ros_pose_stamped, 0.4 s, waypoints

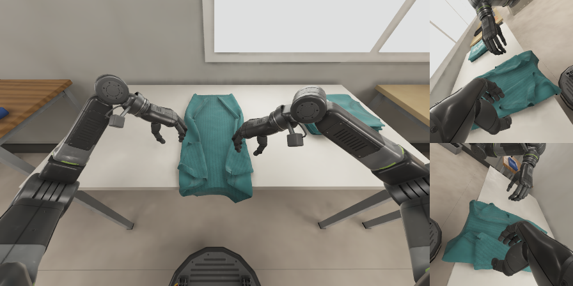R 445 -112 916, 0 0 -100, 34 94 0, 41, tips 15 20 124, 21 76 126, 4 77 125, -13 78 122, -27 79 109. L 489 151 925, 1 0 -100, -22 98 -1, 45, tips 15 -17 124, 21 -77 126, 4 -77 125, -12 -77 121, -28 -79 109. Base. Head 0 42. Camera 130 0 1308, 66 0 -75, 0 -100 0
right_pose: {position: {x: 0.4454, y: -0.1121, z: 0.9164}, orientation: {x: 0.170, y: 0.985, z: 0.001, w: 0.000}}
right_gripper: {position: 0.0411}
right_thumb: {thumb_x: 0.0153, thumb_y: 0.0200, thumb_z: 0.1243}
right_index: {index_x: 0.0209, index_y: 0.0757, index_z: 0.1255}
right_middle: {middle_x: 0.0038, middle_y: 0.0765, middle_z: 0.1254}
right_ring: {ring_x: -0.0127, ring_y: 0.0781, ring_z: 0.1220}
right_little: {little_x: -0.0274, little_y: 0.0793, little_z: 0.1094}
left_pose: {position: {x: 0.4889, y: 0.1511, z: 0.9251}, orientation: {x: -0.109, y: 0.994, z: -0.003, w: 0.002}}
left_gripper: {position: 0.0450}
left_thumb: {thumb_x: 0.0151, thumb_y: -0.0169, thumb_z: 0.1241}
left_index: {index_x: 0.0211, index_y: -0.0767, index_z: 0.1255}
left_middle: {middle_x: 0.0042, middle_y: -0.0771, middle_z: 0.1252}
left_ring: {ring_x: -0.0122, ring_y: -0.0773, ring_z: 0.1212}
left_little: {little_x: -0.0278, little_y: -0.0792, little_z: 0.1093}
base: {forward: 0.0000, left: 0.0000, turn_left: 0.000}
head: {pan: -0.002, tilt: 0.734}

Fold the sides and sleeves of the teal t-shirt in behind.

right_pose: {position: {x: 0.4736, y: -0.1266, z: 0.9127}, orientation: {x: 0.085, y: 0.996, z: 0.001, w: -0.002}}
right_gripper: {position: 0.0447}
right_thumb: {thumb_x: 0.0154, thumb_y: 0.0169, thumb_z: 0.1245}
right_index: {index_x: 0.0209, index_y: 0.0769, index_z: 0.1258}
right_middle: {middle_x: 0.0038, middle_y: 0.0765, middle_z: 0.1257}
right_ring: {ring_x: -0.0127, ring_y: 0.0779, ring_z: 0.1220}
right_little: {little_x: -0.0274, little_y: 0.0790, little_z: 0.1094}
left_pose: {position: {x: 0.4727, y: 0.1342, z: 0.9128}, orientation: {x: -0.094, y: 0.996, z: -0.002, w: -0.004}}
left_gripper: {position: 0.0448}
left_thumb: {thumb_x: 0.0152, thumb_y: -0.0166, thumb_z: 0.1242}
left_index: {index_x: 0.0210, index_y: -0.0767, index_z: 0.1255}
left_middle: {middle_x: 0.0043, middle_y: -0.0772, middle_z: 0.1251}
left_ring: {ring_x: -0.0122, ring_y: -0.0774, ring_z: 0.1212}
left_little: {little_x: -0.0278, little_y: -0.0794, little_z: 0.1092}
base: {forward: 0.0001, left: 0.0001, turn_left: 0.000}
